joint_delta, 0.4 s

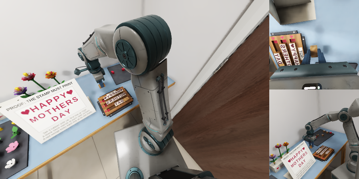R joints -26 14 5 106 -1 60 -76, 447 231 73, -1 0 -100, 95 30 0, 23. Torso joints 327. Camera -4 129 532, 59 -18 -79, -28 -96 0

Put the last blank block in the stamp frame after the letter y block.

R484375520649512476532477
